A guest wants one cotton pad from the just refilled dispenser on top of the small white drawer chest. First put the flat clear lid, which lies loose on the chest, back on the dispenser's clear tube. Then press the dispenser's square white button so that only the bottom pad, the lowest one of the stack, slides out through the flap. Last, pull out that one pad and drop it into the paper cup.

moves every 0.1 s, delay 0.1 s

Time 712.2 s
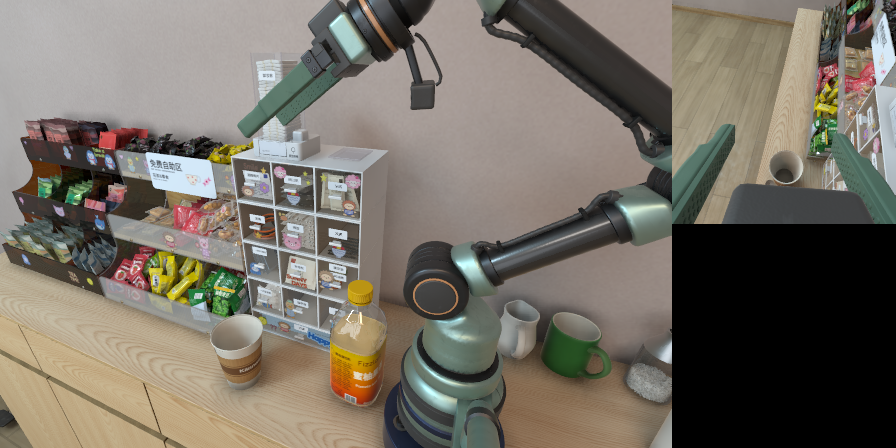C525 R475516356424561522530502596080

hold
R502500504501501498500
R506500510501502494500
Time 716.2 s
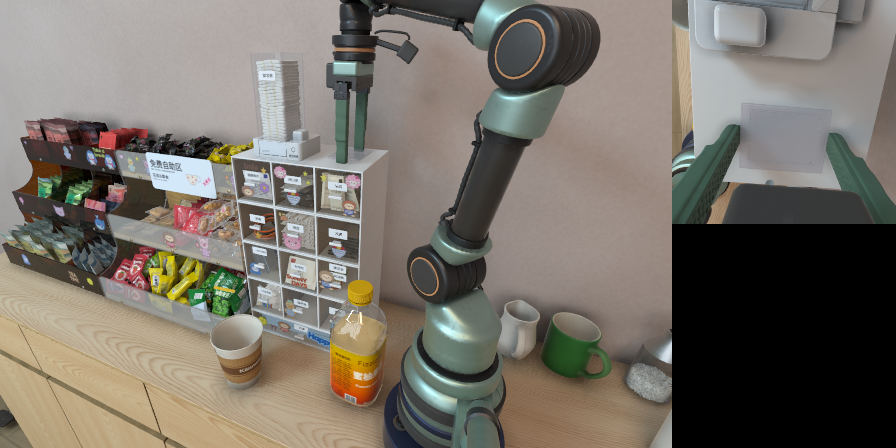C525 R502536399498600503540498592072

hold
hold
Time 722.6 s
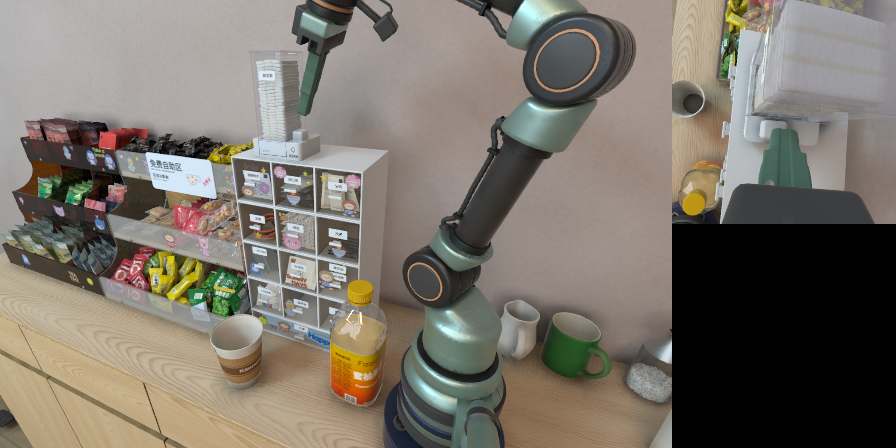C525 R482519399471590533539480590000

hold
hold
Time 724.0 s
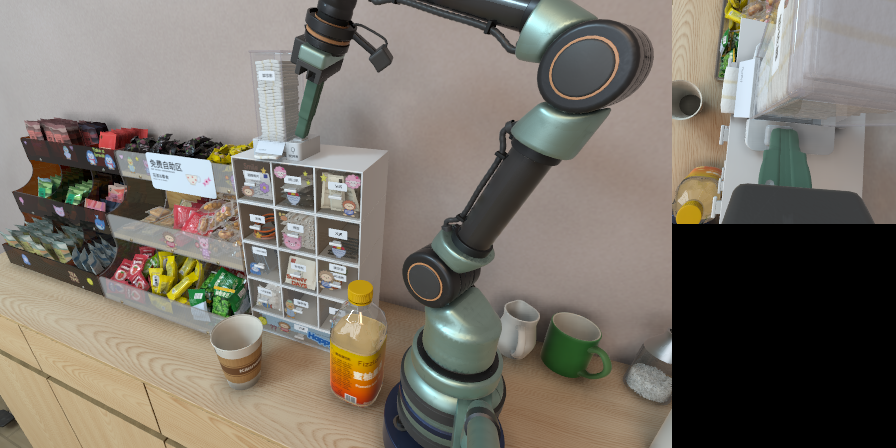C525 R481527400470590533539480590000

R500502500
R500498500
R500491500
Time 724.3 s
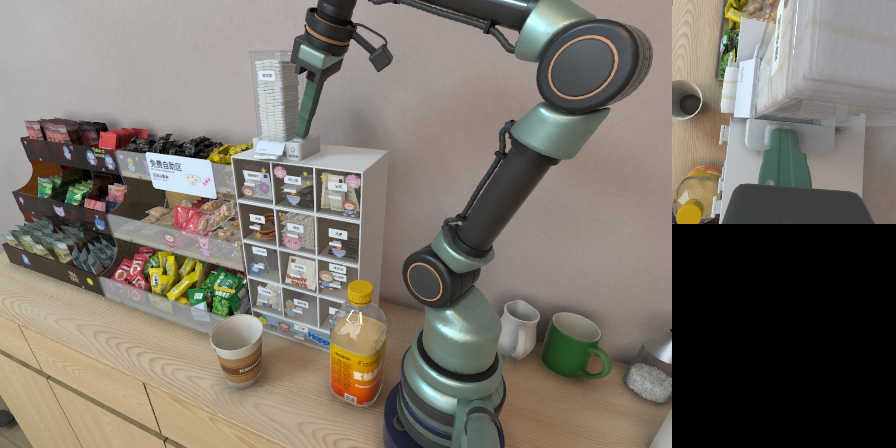C525 R481527400471590533539480590000

R500485499
R501483498499501500500
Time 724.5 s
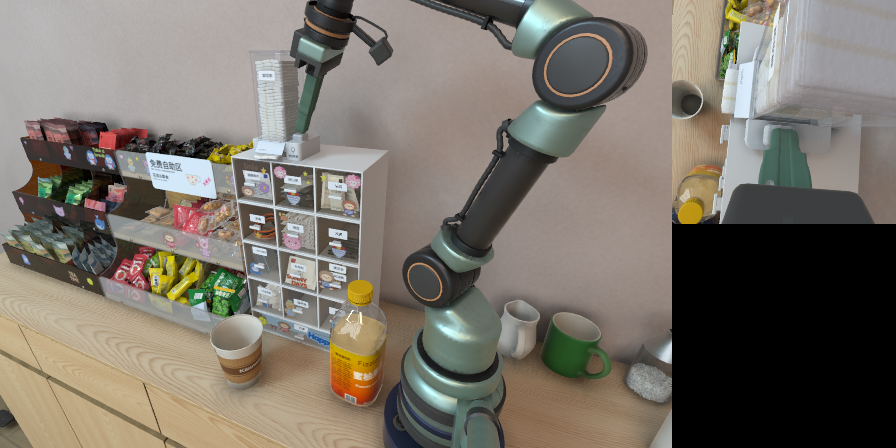C525 R481525400471590533539480590000

R502482497499503501500
R501485491498507503500
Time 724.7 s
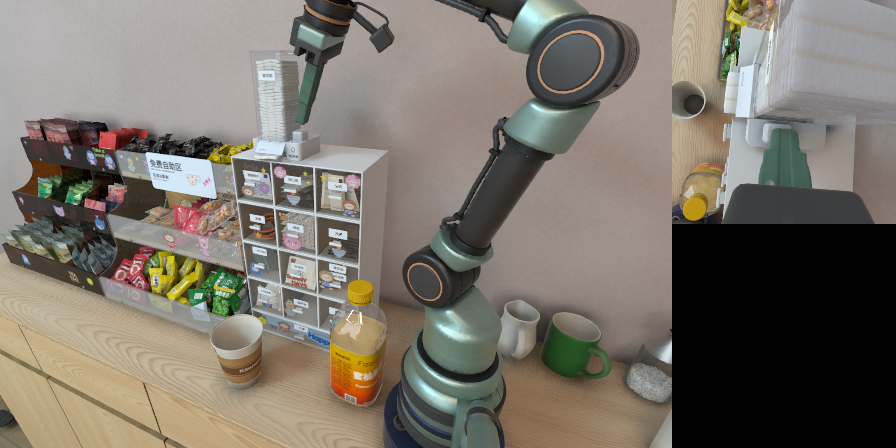C525 R481521399471590532540481589000

R499491485495511506510
R495497481493516508507
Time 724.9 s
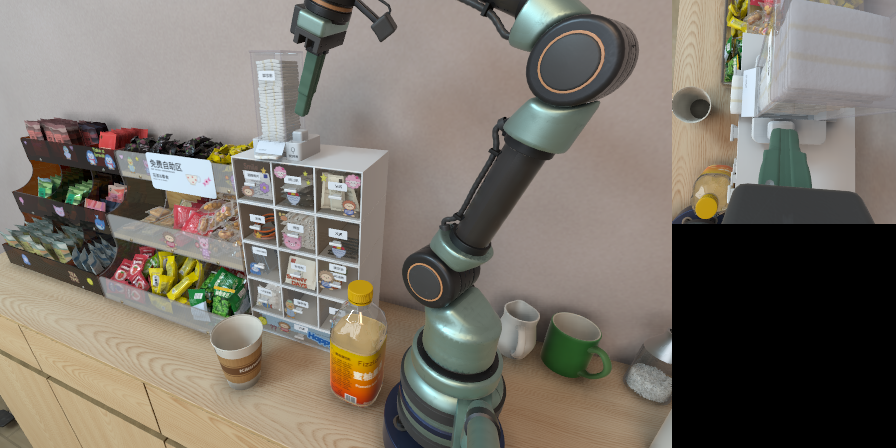C525 R482518397470590532547484587000

R491502480491519510516
R487506482491521511500
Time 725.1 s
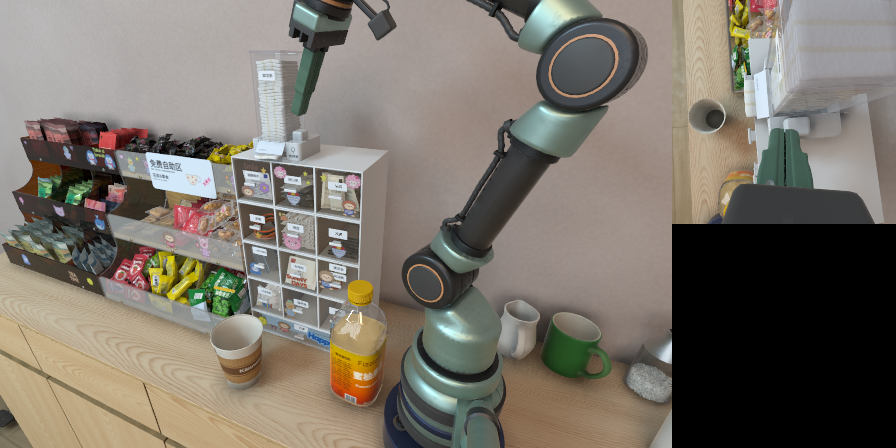C525 R480518391468590531562495579010

R484510486491521512521
R483512488491521513500
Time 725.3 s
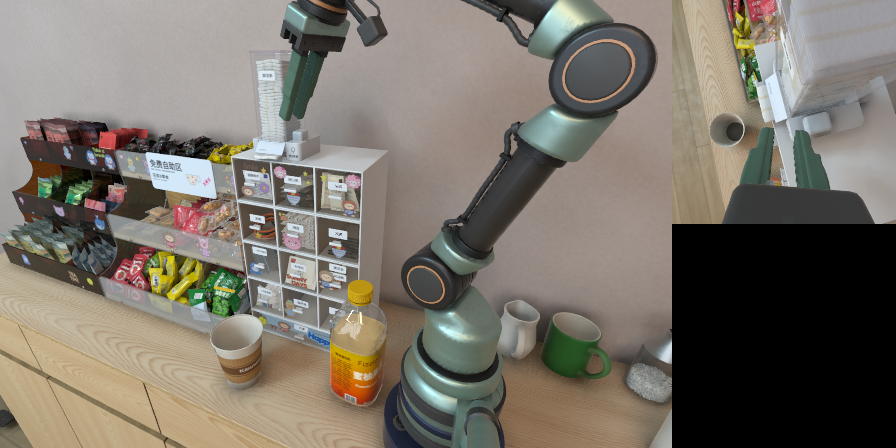C525 R478519389466589530571503570029

R483512488491521513514
R483512488490520513500
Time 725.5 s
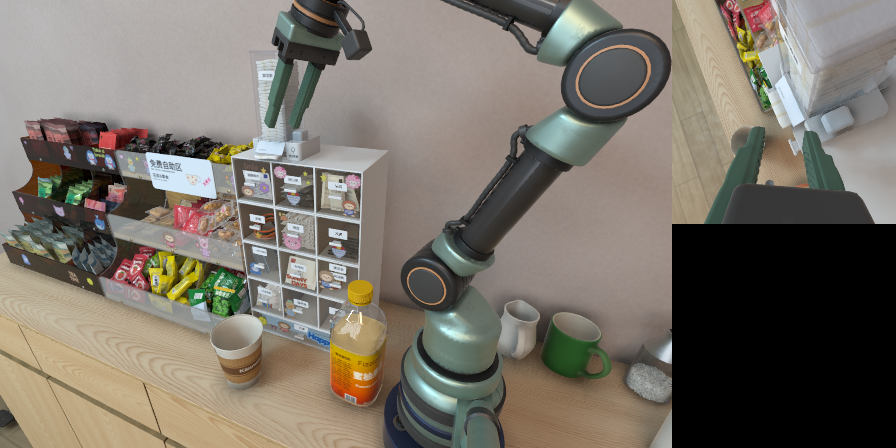C525 R473523386461587530582518554045

R482513489490520513511
R483513490489520513500
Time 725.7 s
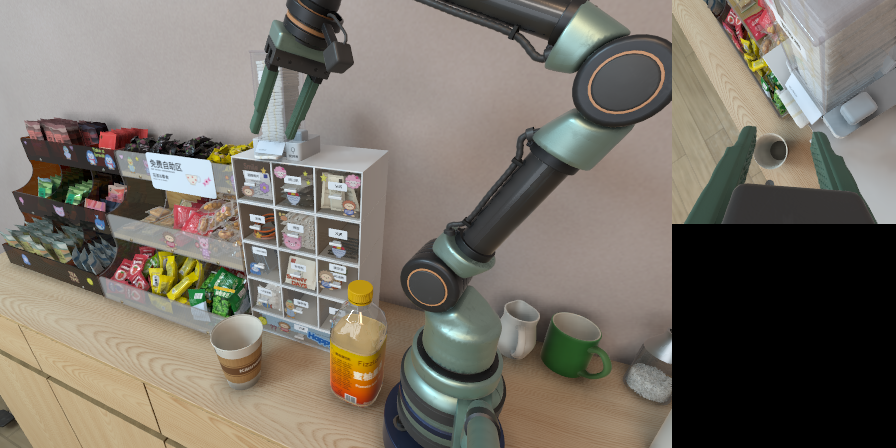C525 R470525385458585530586527544056

R486513492488520512500
R489512496488520510500
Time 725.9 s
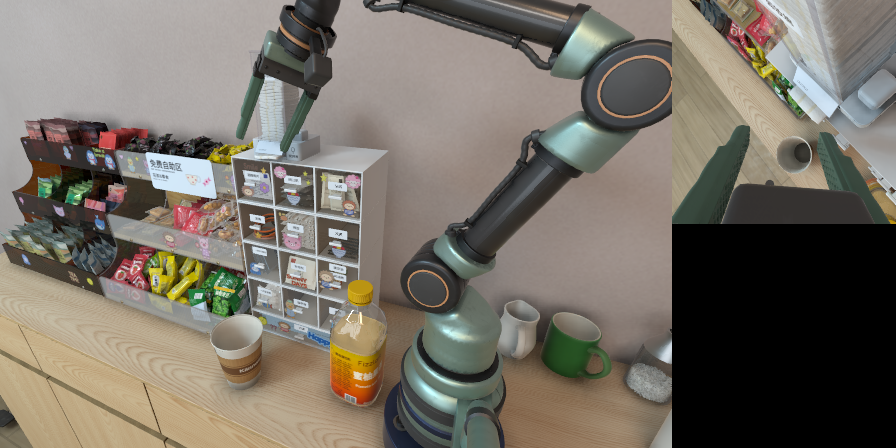C525 R467528383454584530588538527056

R491513499489519508500
R492513502489519507500
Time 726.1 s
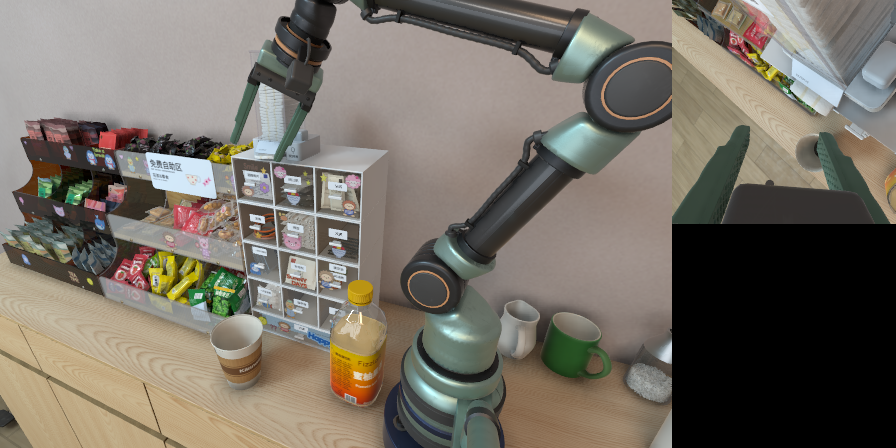C525 R464531383453583530588548506056

R494513503489519507503
R495512503490518506500
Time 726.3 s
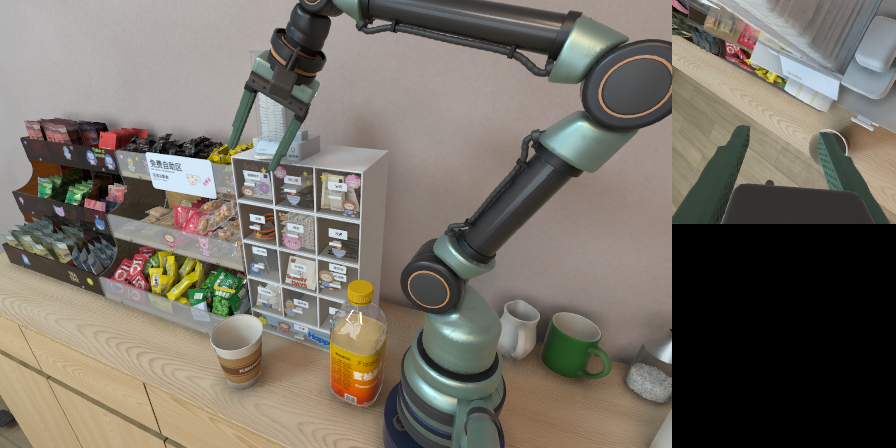C525 R463534383453583530585552489056

R495511503490517506500
R496509503493513505500
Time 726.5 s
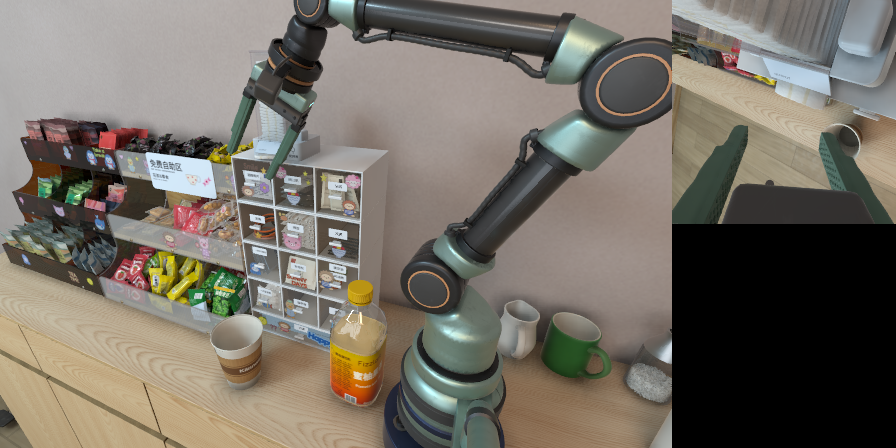C525 R462537384453583529580555475059

R498505502496508503500
R499502501498504501500
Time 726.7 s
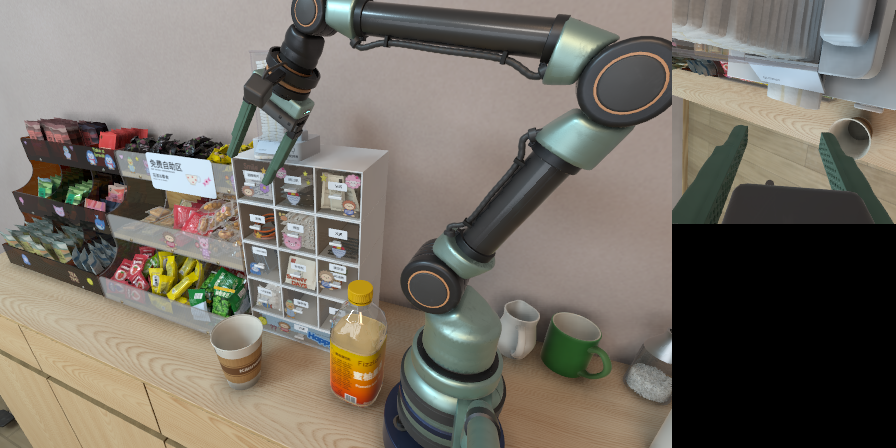C525 R461538384452583530577556469059

hold
R500500500500500500500
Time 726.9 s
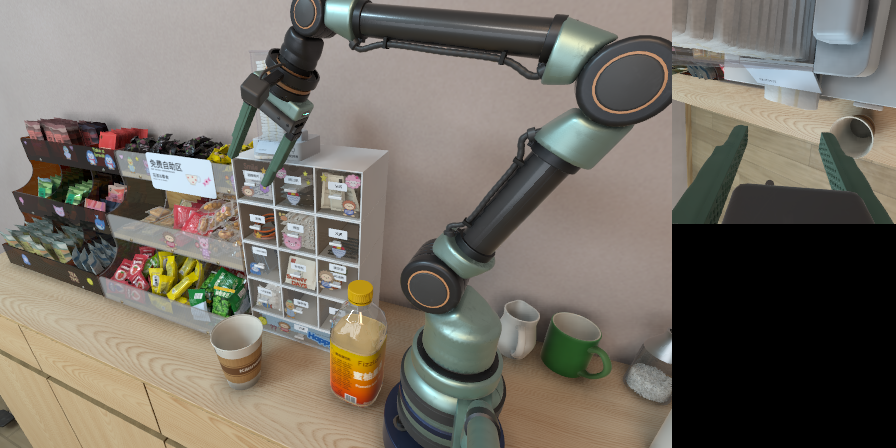C525 R461538385453583530576556466059

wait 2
R501500503
R502500506501501500500
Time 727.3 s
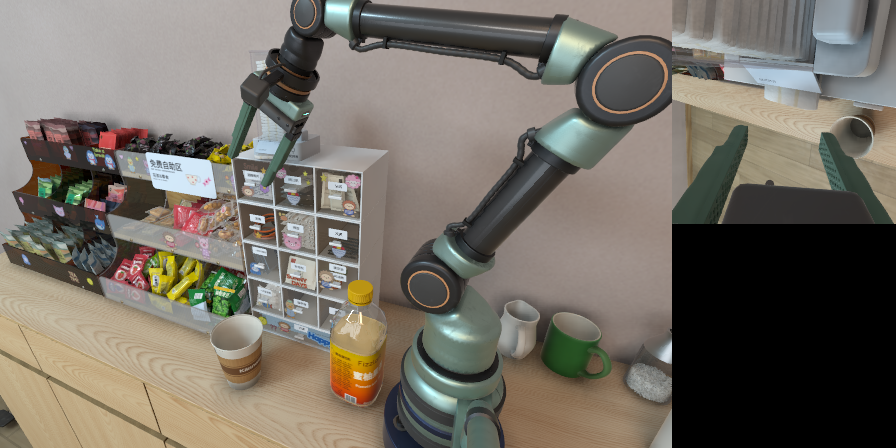C525 R461538385453583530576556466059

R504500510502501500500
R505501512503501500500
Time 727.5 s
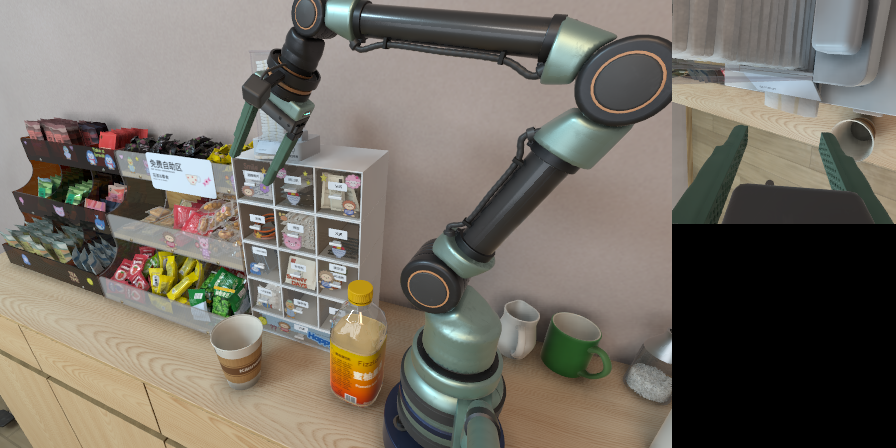C525 R462538387453582531576556467059

R505501512
R504500511502501499500
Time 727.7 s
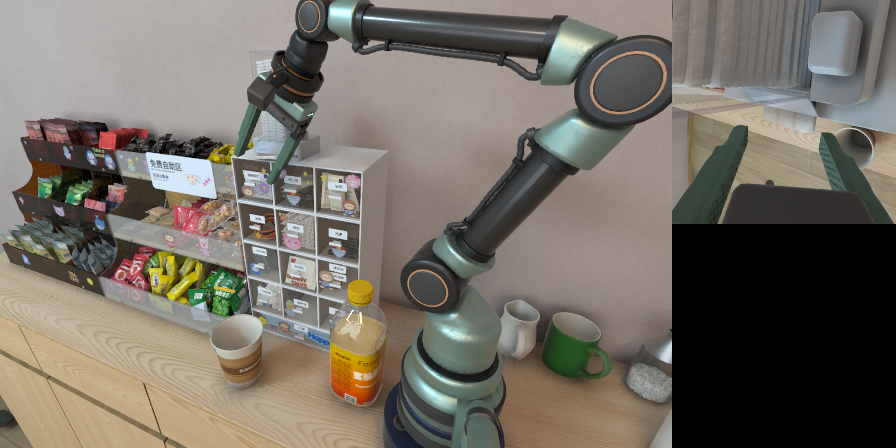C525 R463538389453582533576557467059

R503500508
R502500505
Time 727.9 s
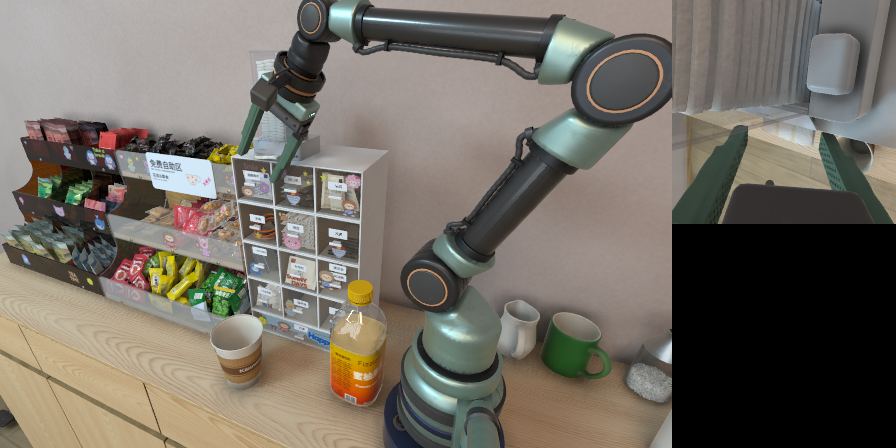C525 R464538391454582534576556467059

hold
hold
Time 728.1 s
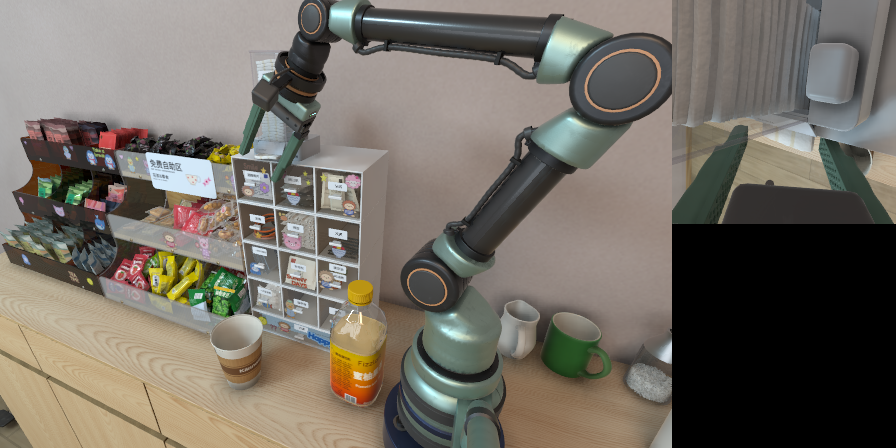C525 R464538392454582534576556467059

R501499500500500500497
hold
R500500500
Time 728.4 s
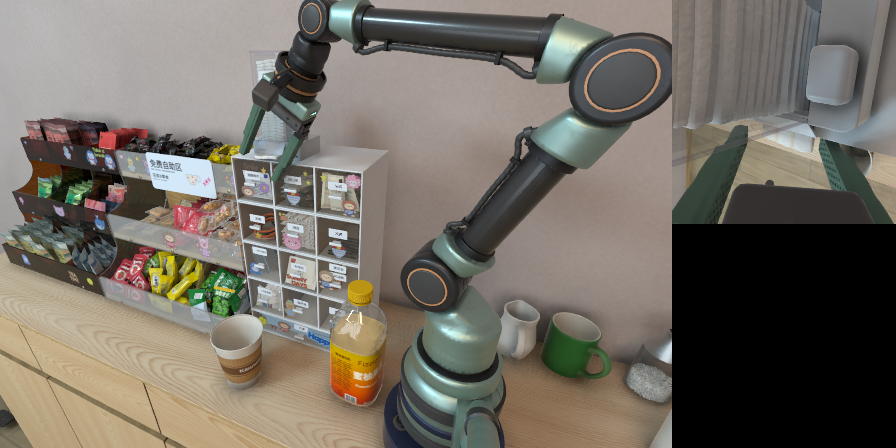C525 R464538392454582534576556467059

R500500500500500500497
hold
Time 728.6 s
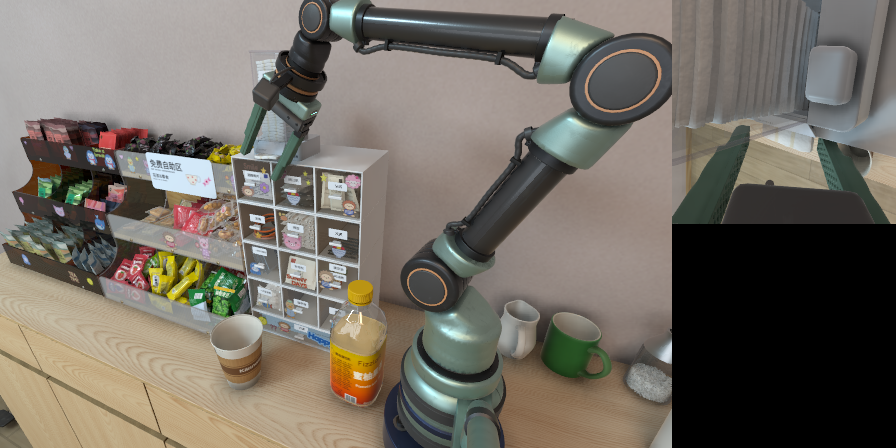C525 R464538392454582535576556467056

R500500500500500500497
hold
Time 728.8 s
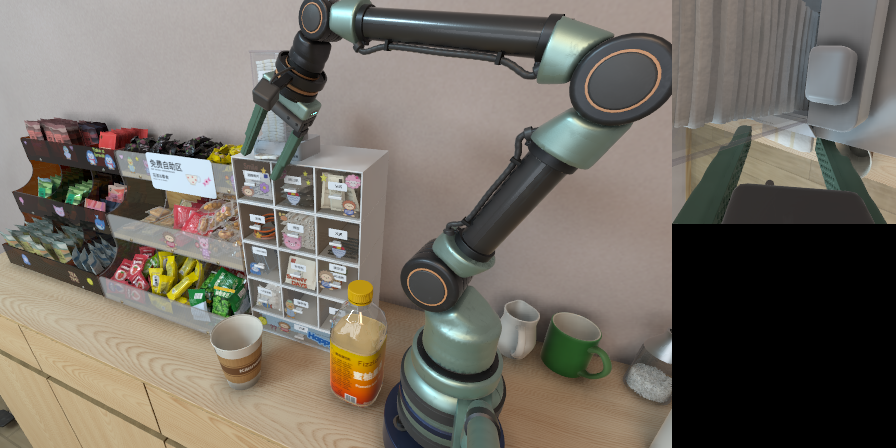C525 R464538392454582534576556467050

R500500500500500500497
hold
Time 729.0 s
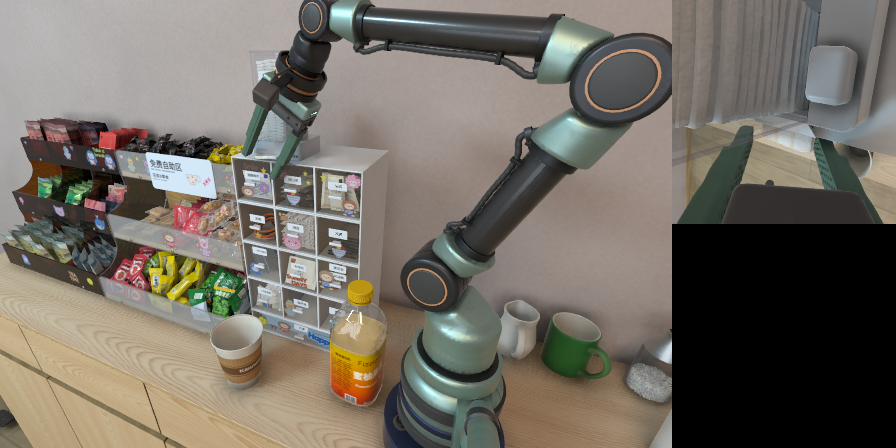C525 R464538392454582534576556467047

R500500500500500500497
hold
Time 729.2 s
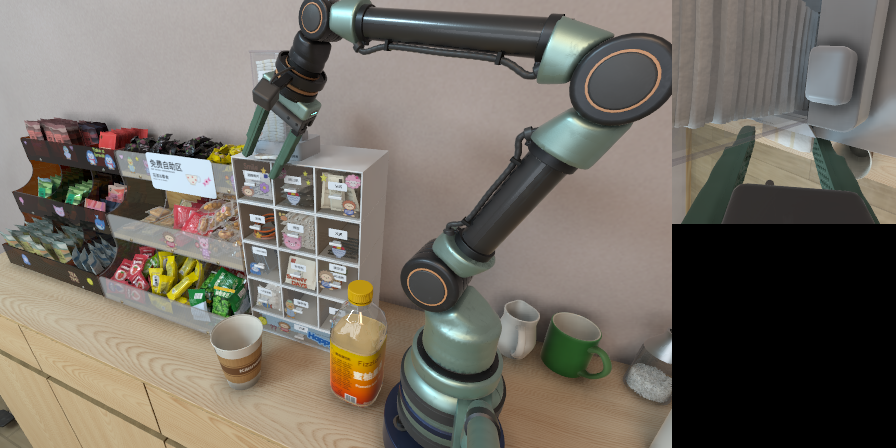C525 R464538392454582534576556467047

R500500500500500500497
hold
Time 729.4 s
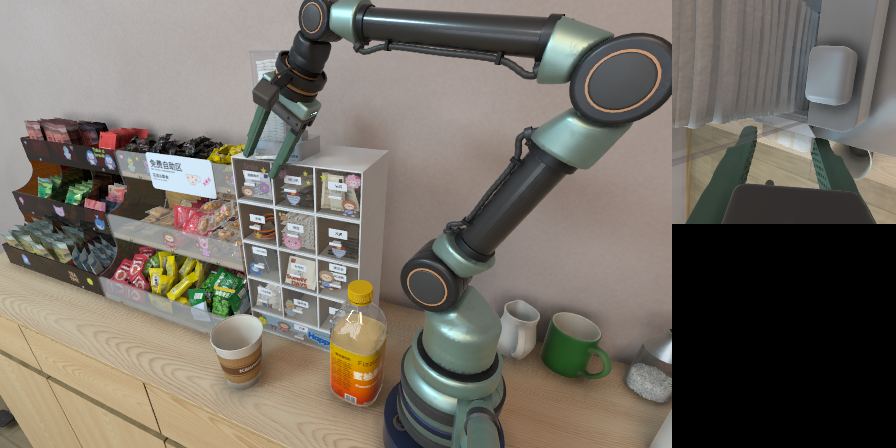C525 R464538392454582534576556467041

R500500500500500500497
hold
